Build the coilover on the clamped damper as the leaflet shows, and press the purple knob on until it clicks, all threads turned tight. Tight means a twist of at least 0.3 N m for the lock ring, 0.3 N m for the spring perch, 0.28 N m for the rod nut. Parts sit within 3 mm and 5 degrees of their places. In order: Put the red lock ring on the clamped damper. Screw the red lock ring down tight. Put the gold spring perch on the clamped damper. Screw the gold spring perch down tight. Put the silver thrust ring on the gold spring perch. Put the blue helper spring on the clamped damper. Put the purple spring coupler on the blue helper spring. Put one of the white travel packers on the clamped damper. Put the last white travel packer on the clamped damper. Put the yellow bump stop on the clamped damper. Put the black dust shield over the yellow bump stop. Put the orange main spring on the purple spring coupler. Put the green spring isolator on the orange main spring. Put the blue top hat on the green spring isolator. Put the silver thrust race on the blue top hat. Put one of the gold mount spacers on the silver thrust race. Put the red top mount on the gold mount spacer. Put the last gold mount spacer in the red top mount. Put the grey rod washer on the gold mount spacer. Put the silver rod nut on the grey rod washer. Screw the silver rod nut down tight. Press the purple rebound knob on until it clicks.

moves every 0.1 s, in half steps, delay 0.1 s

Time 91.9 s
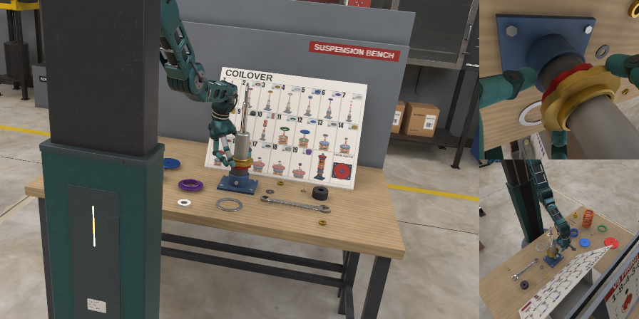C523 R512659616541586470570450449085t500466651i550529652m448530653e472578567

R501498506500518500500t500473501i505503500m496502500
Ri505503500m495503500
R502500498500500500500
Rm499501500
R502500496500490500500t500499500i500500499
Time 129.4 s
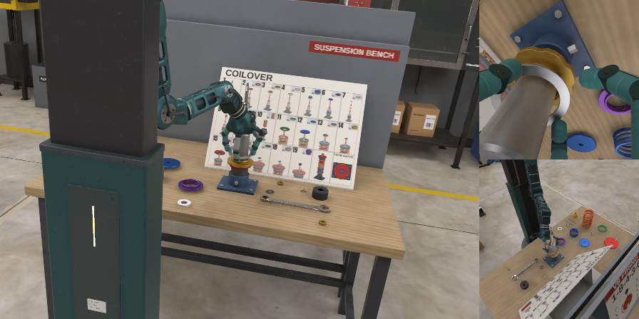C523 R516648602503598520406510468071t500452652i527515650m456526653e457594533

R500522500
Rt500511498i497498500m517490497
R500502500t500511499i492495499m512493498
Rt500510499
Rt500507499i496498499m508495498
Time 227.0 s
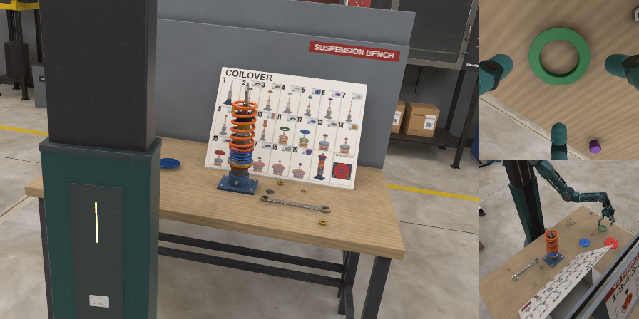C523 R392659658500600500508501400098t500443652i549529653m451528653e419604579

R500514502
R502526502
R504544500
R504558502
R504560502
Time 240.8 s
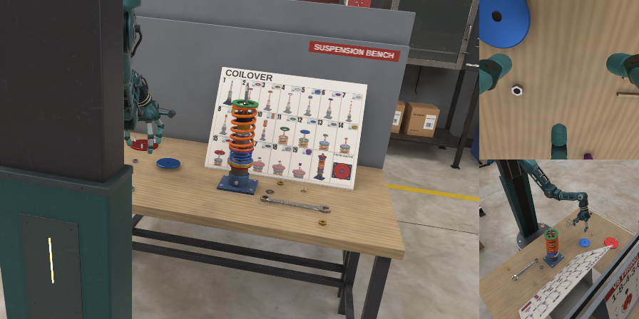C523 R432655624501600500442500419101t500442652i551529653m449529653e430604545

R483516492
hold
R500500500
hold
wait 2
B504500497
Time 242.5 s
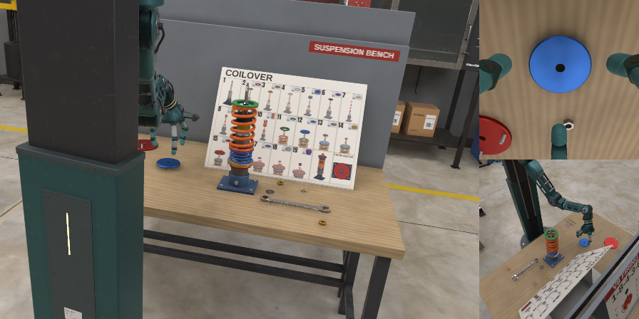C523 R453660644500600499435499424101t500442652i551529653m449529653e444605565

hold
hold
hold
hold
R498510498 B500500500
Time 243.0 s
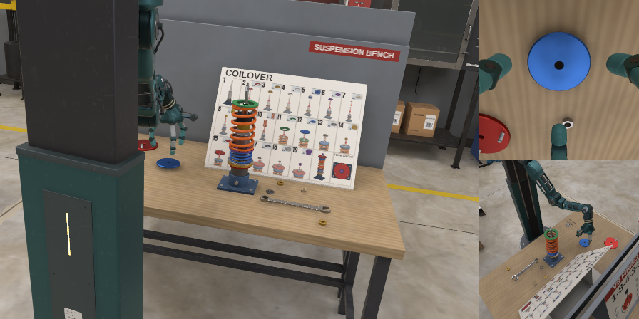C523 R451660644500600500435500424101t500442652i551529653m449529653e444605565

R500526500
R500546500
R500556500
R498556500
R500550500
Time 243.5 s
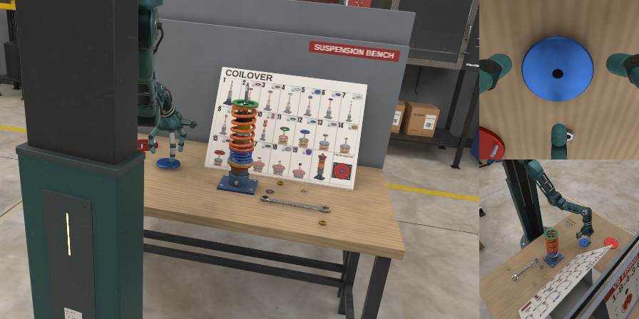C523 R451669644500600499435500424101t500442652i551529653m449529653e443605565

R500536500
R500520500
R500508500
hold
hold
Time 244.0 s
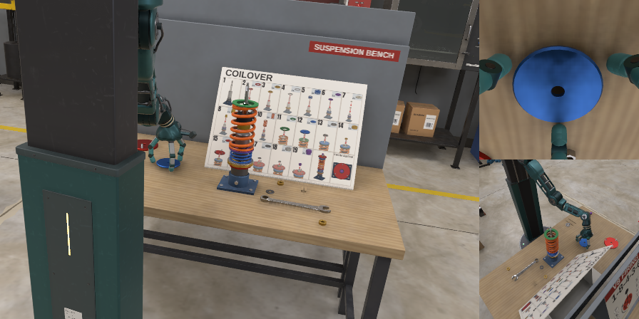C523 R451677644500600500435500424101t500442652i551529653m449529653e443604566

hold
R502502500t500503501i498499500m502499500
R502504502t500508501i493496500m507496500
Rt500511500i490494500m510494500
Rt500510500i490494500m510494500
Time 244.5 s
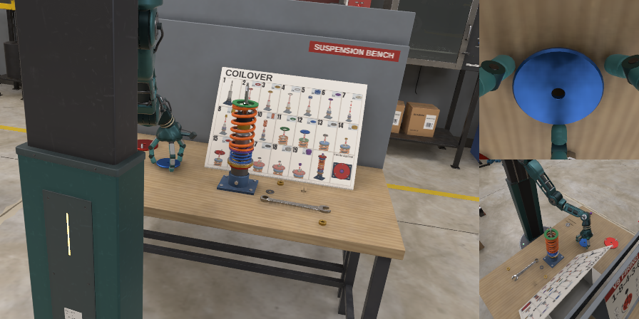C523 R451677644500600500435500424096t500444653i549528653m451528653e443604567

Rt500500499i490494500m510494500
Rt500502499i496498499m504498499
R500502500t500508498i490494498m511494498
Rt500515498i484491497m517490497
Rt500515498i483490497m518489497
R500498500
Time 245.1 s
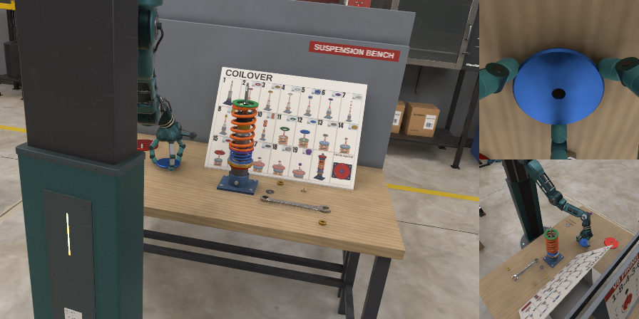C523 R451677644500600500435500424085t500449652i543525652m456526652e443604567

R500492500
R502482500
R506462503m517489497
R516444505500504498500
R533426513500510498500
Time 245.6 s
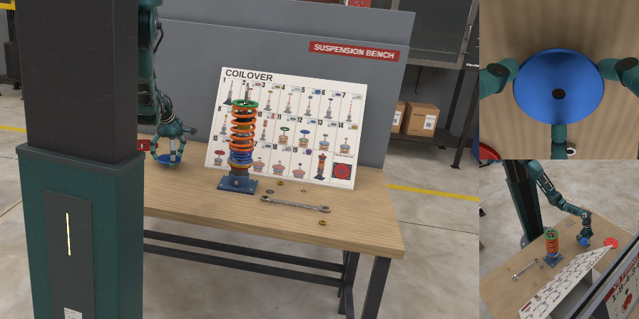C523 R452672644500600500435500424084t500450652i543525652m456525652e444605566

R552416521500516498500
R568412524500518498500
R578412521498520496500
R583410518498522496500i484490497m517489497
R581410511500522496500i484490497m517489497
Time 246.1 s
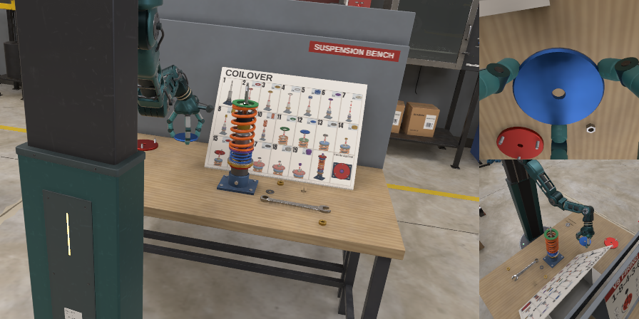C523 R469650650503600500424502435084t500450652i543525652m456525652e449599572

R582410507500522498500i484490497m517489497
R582408502500524498500i484490497m517488497
R581408495498524498500i484490497m517488497
R579408489498522500500i484490497m517488497
R578406483500522500500i484490497m517488497
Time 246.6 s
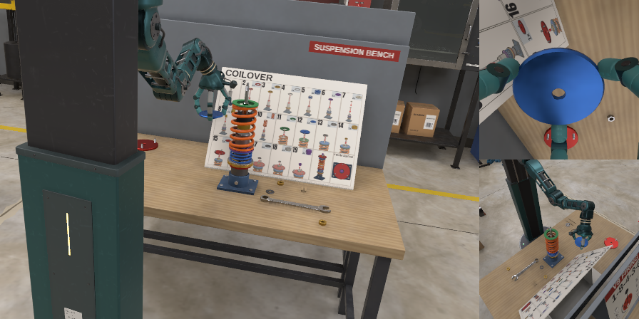C523 R490625650504600499412503453084t500450652i543525652m456525652e459588580

R574406479500524500500i484490497m517488497
R573406473500524500500i484490497m517488497
R571406468500524502500i484490497m517488497
R570406462502524502500i484490497m516488497
R566406460502522502500i484490497m516488497
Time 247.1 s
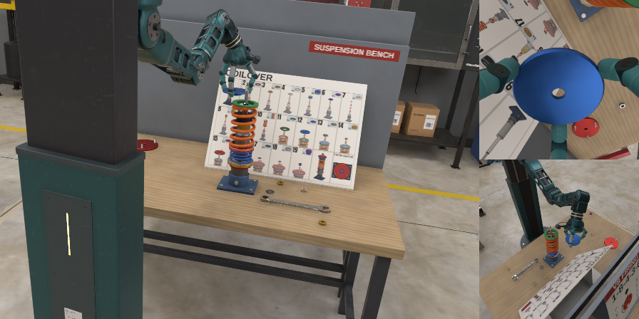C523 R510600643503600499404502474084t500450652i543525652m456525652e471576584

R558410457502522502500i484490497m516488497
R552416457500520502500i484489497m516488497
R537438465500516502500i484489497m516488497
R524458476500510502500i484489497m516487497
R511480489500506502500i484489497m516487497
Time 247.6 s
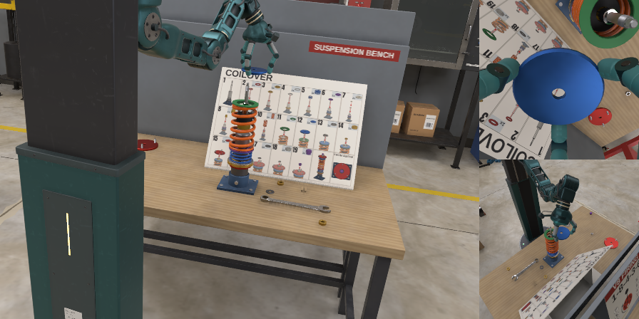C523 R523580633500600500400500491084t500450652i543525652m456525652e482564585

R502494496500502500500i484489497m516487497
R498500500i484489497m516487497
Ri484489497m516487497
Ri484489497m516487497
Ri484489497m516487497
Ri484489497m516487497 B496500500
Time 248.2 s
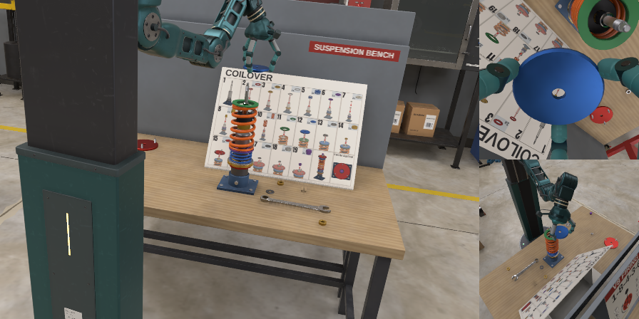C523 R524579632500600500400500492084t500450652i543525652m456525652e483562585

Ri484489497m516487497 B483500500
Ri484489497m516487497 B467500500
Ri484489497m516487497 B456500500
Ri484489497m516486497 B454500500
Ri484489497m516486497 B460500500
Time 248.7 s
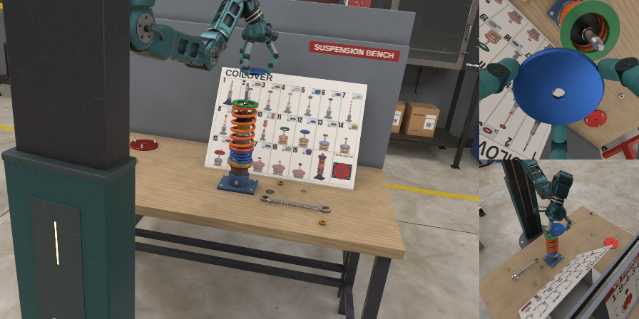C523 R521579622500600500400500492084t500450652i543525652m456525652e480562573

Ri484489497m516486497 B475500500
Ri484489497m516486497
Ri484489497m516486497
Ri485489497m515486497
Ri485489497m515486497
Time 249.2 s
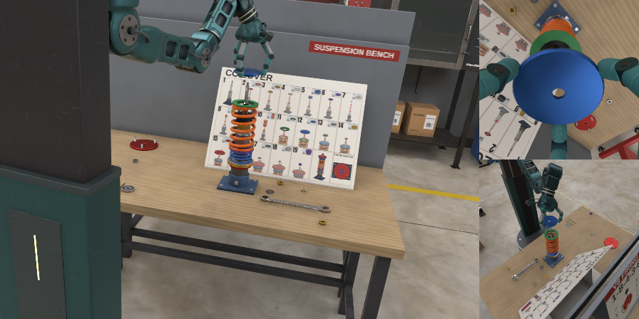C523 R517578610500600501400500492084t500450652i543525652m456525652e476562563

Ri485489497m515486497
Ri485489497m515486497
Ri485489497m515486497
Ri485489497m515486497
Ri485489497m515486497
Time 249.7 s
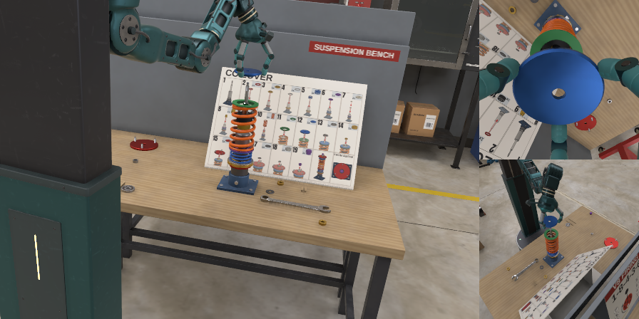C523 R517578610500600500400500492084t500450652i543525652m456525652e476562563

Ri485489497m515486497
Ri485489497m515486497
R500502498i485489497m515486497
R500508502i485489497m515486497
R502512504i485489497m515485497
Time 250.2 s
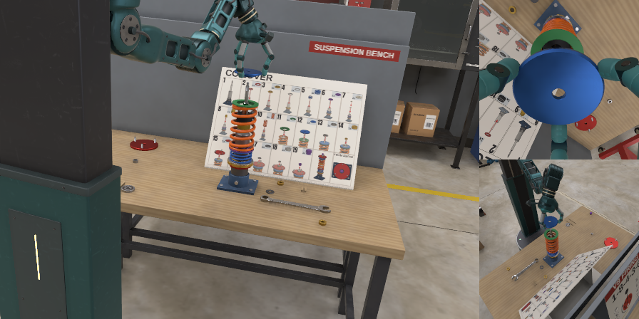C523 R517579610500600500400500492084t500450652i543525652m456525652e476562563

R502510504i485489497m515485497
Ri485489497m515485497
Ri485489497m515485497
Ri485489497m515485497
Ri485489497m515485497
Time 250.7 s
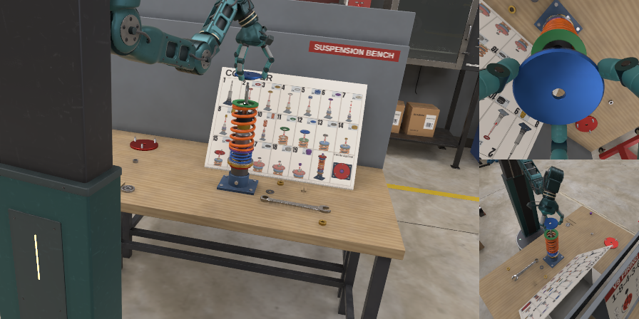C523 R517581611500600500400500492084t500450652i543525652m456525652e476563563

R500500500i485489497m515485497
R500504500i486489497m515485497
R500510500i486489497m515485497
R502520500i486489497m515485497
R502530502i486489497m515485497
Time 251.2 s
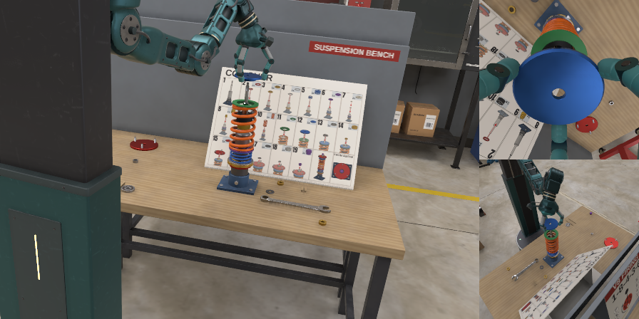C523 R517583611500600500400500492084t500450652i543525652m456525652e476564562

R500540500i486489497m515485497
R500548500i486489497m515485497
R500552500i486489497m515485496
R500554500i486489497m515485496
R500550500i486489497m515485496
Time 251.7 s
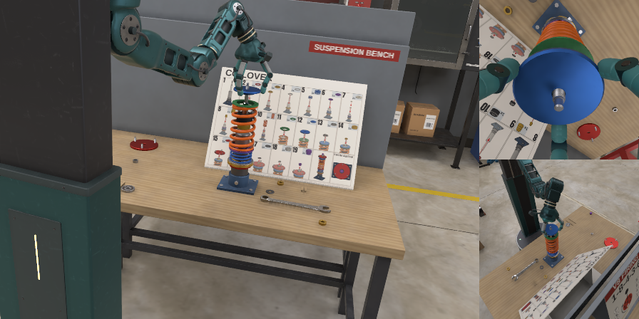C523 R518595611500600500400500492083t500450652i543525652m456525652e475571560

R500542500i486489497m515485497
R498528500i486489497m515485497
R498516500i486489497m515485497
R500506500i486489497m515485497
Ri486489497m515485497
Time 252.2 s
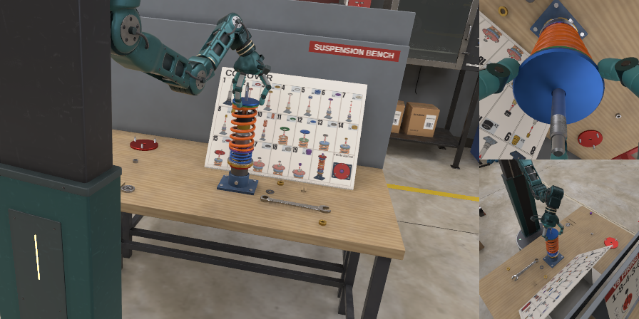C523 R517603611500600500400500492083t500450652i543525652m456525652e474576558

Ri486489497m515485497
Rt500515498i486489497m515485496
Ri487489497m516487497
Rt500508501i492492500m510490500
Rt500494504i505501503m496498503
Rt500479503i518510503m483508503
Rt500469499i524514500m477513500
Rt500474497i525515497m475514497
Rt500485497m484509497
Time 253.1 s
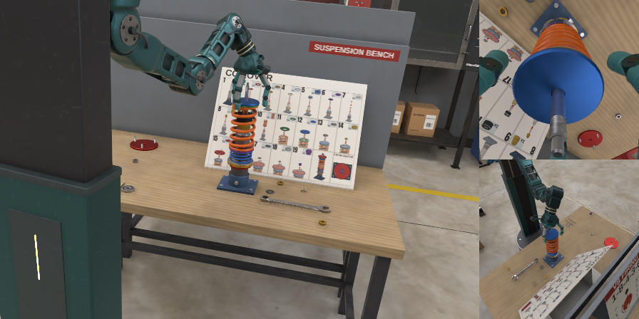C523 R517603611500600500400500492117t500431656i557533656m443533656e474577558

Rm491505498
Rt500499500
Rt500498500
Rt500499500
R500498500
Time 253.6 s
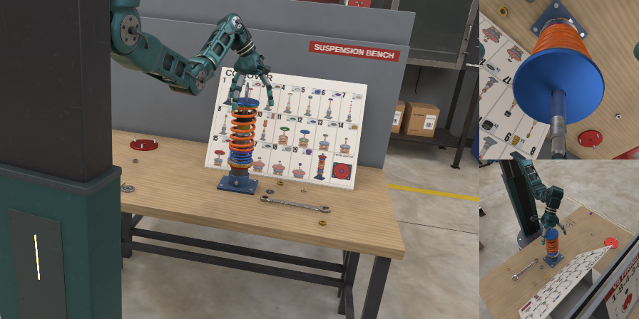C523 R517603611500600500400500492148t500416653i572542652m427542652e474577558

R500486500
R500468500
R500444500
R498430502t500504500i497498500m503498500
R487426507t500509500i492495500m508495500
